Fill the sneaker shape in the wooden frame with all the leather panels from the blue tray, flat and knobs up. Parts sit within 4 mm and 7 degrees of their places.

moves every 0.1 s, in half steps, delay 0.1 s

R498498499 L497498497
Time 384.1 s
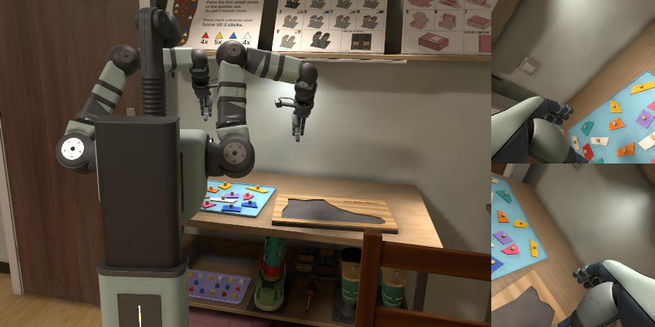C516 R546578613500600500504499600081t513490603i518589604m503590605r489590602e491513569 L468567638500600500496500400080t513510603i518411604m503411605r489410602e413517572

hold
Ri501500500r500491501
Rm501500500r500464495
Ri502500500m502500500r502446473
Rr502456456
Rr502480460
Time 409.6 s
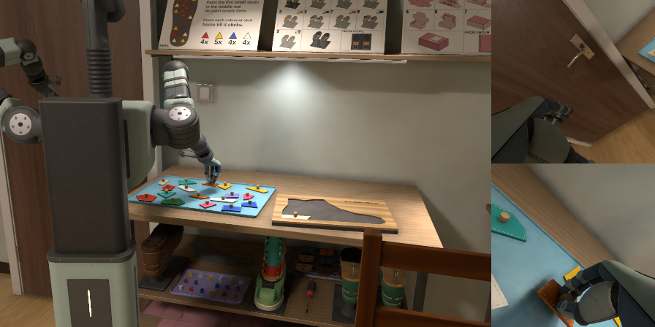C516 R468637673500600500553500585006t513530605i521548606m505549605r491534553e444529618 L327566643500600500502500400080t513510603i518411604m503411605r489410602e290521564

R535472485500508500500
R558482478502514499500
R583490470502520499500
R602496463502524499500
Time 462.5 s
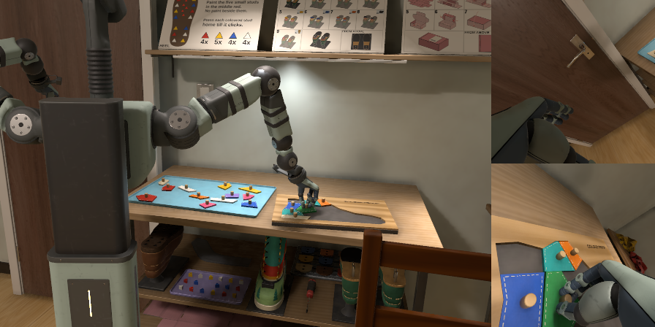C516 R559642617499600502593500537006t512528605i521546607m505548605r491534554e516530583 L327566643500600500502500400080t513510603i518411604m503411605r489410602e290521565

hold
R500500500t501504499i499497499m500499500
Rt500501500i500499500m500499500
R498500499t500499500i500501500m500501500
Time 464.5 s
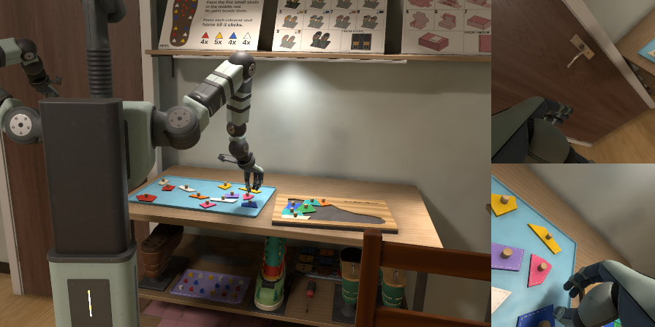C516 R511635639500600501566499575023t512522605i520557605m505557605r491534555e498520598 L327566643500600500502500400080t513510603i518411604m503411605r489410602e290521565

R387498547500468500500
R389498547500468500500
R387500547500468500500
R387500549500468500500
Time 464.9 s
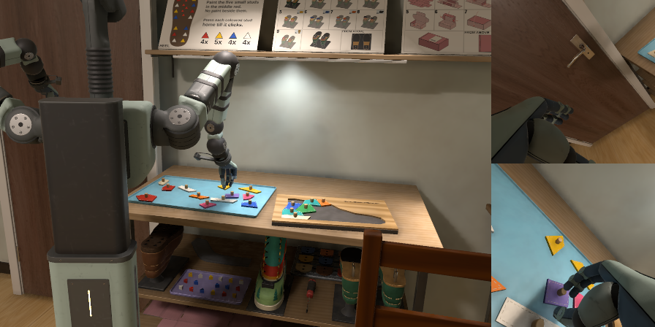C516 R482635651500600501543499590023t512522605i520557605m505557605r491534555e485521607 L327566643500600500502500400080t513510603i518411604m503411605r489410602e290521565

R387498549500468500500
R389498548500468500500
R389498547500468500500
R389498548501468502500
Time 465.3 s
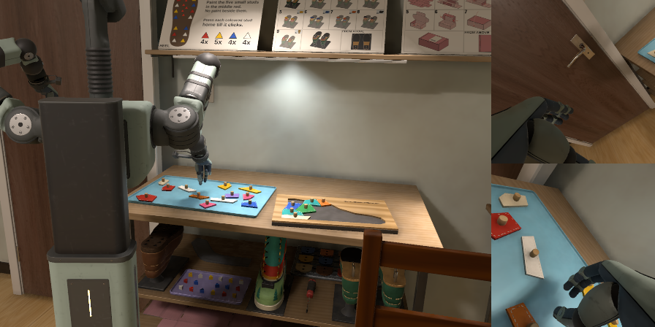C516 R460635661500600500523499597023t512522605i520557605m505557605r491534555e470522614 L327566643500600500502500400080t513510603i518411604m503411605r489410602e290521565

R391500548499468502500
R396502544500470500500
R405504539500474500500
R426508531501480502500
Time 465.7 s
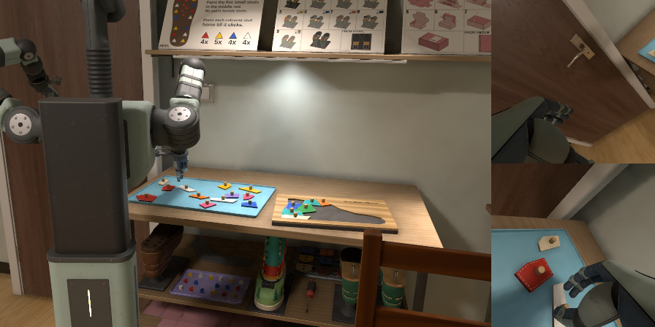C516 R434635673501600500496500600023t512522605i520557605m505557605r491534555e457526618 L327566643500600500502500400080t513510603i518411604m503411605r489410602e290521565

R448512522501484502500
R472512513
R489508505500496500500
R498502501
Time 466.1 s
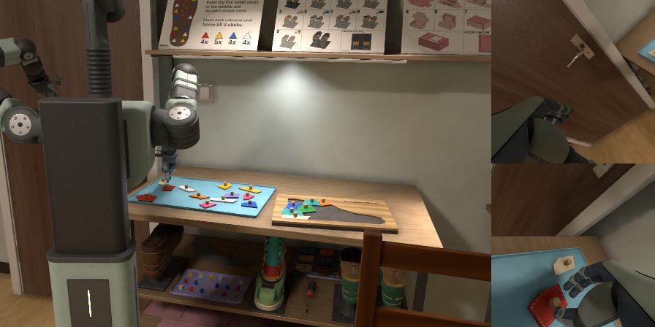C516 R423638678500600499487501599023t512522605i520557605m505557605r491534555e451531620 L327566643500600500502500400080t513510603i518411604m503411605r489410602e290521564

hold
hold
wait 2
R506500498
hold
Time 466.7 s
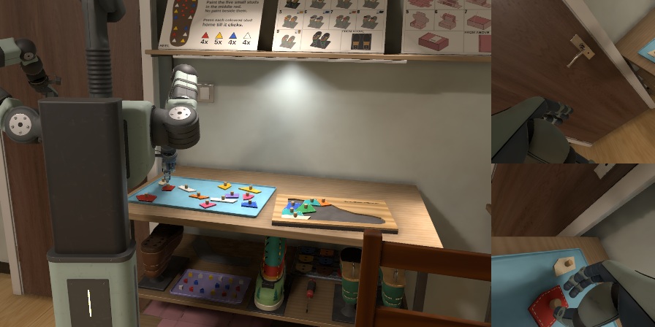C516 R423638678500600500486500599023t512522605i520557605m505557605r491534555e451532620 L327566643500600500502500400080t513510603i518411604m503411605r489410602e290521564

hold
hold
R501506498
R504514499
R504522499
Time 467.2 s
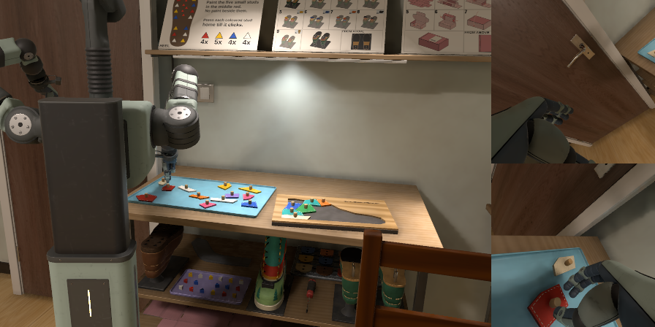C516 R423638678500600500486500599023t512522605i520557605m505557605r491534555e451532621 L327566643500600500502500400080t513510603i518411604m503411605r489410602e290521564

R502526499
R501522498
R502514499
hold
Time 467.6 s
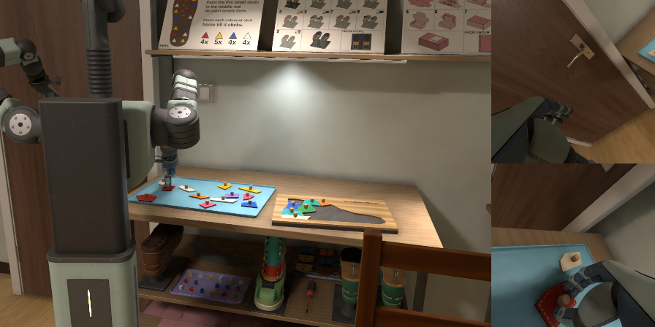C516 R424644678500600499486501599023t512522605i520557605m505557605r491534555e450536622 L327566643500600500502500400080t513510603i518411604m503411605r489410602e290521564

R501500498
Rt500502500i500499500m500498500
Rt500506500i500496500m500495500
Rm500495500
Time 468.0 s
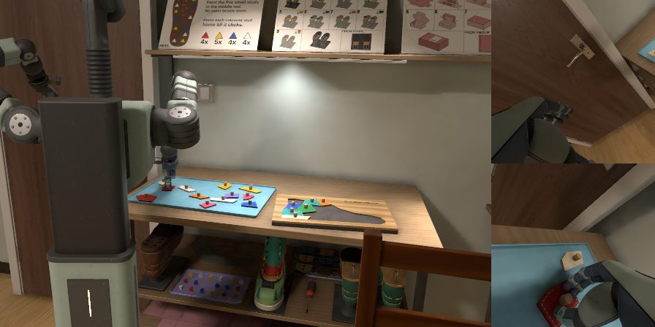C516 R424645678500600500486500599021t512523605i520556605m505556605r491534555e450537622 L327566643500600500502500400080t513510603i518411604m503411605r489410602e290521564

Rt500505500i500496500m500495500
Rt500505500i500496500m500495500
Rt500504500i500496500m500495500
Rt500505500i500496500m500495500
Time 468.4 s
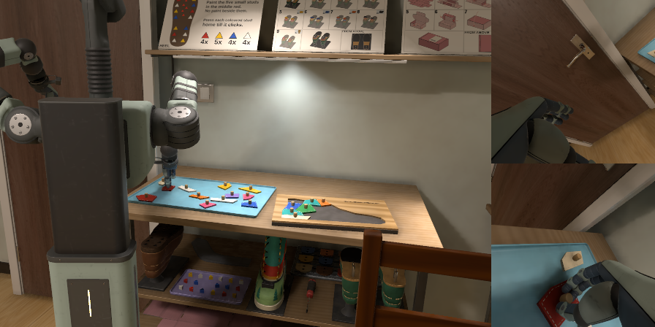C516 R424645678500600500486500599009t513529605i520551605m505550606r491534555e450537622 L327566643500600500502500400080t513510603i518411604m503411605r489410602e290521564

Rt500500499i500495500m500500499
Rt500500499i500495500m500500499
Rt500505499i499500500m500497499
Rr500500499
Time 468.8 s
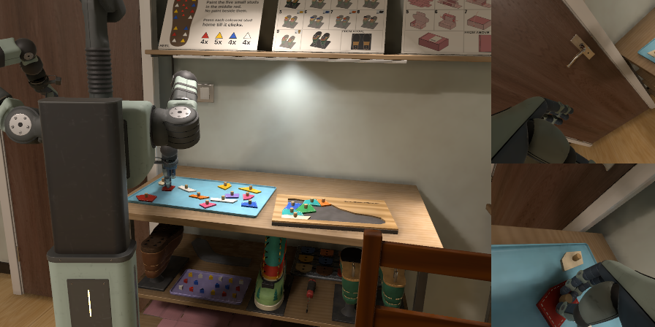C516 R424645678500600500486500599008t512528605i521547606m505549605r491534555e450537622 L327566643500600500502500400080t513510603i518411604m503411605r489410602e290521564

R501492498
R502484499i500500499r500500498
R502476499
R503472497
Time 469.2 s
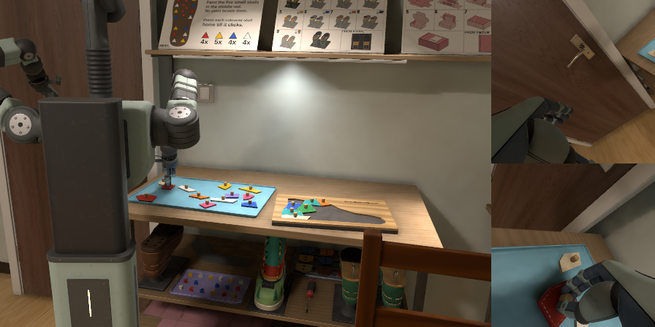C516 R424643678500600500486501599007t512530605i520550605m505549606r491534554e450536622 L327566643500600500502500400080t513510603i518411604m503411605r489410602e290521564

R501478498
hold
hold
hold
R503492497
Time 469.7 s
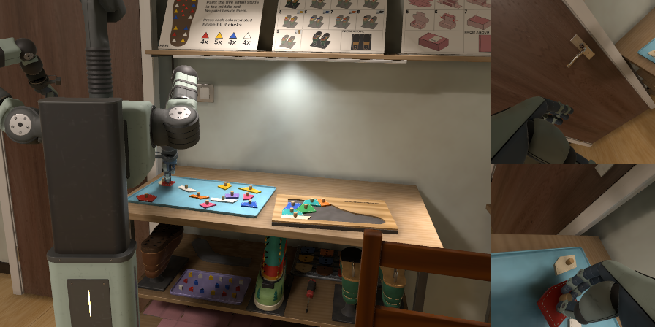C516 R424639678500600500486500599007t513530605i520550605m505549606r491534553e451533621 L327566643500600500502500400080t513510603i518411604m503411605r489410602e290521564

R503482497
R507472496501502502500
R515466493500506500500
R534470489500512500500
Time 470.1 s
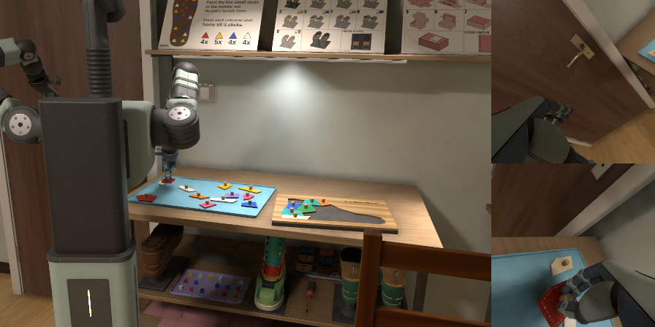C516 R424636678500600500487500599007t513530605i520550605m505549606r491534553e452530620 L327566643500600500502500400080t513510603i518411604m503411605r489410602e290521564

R557482481500520500500
R582492473500528500500
R599496468500536500500
R608498465500540500500
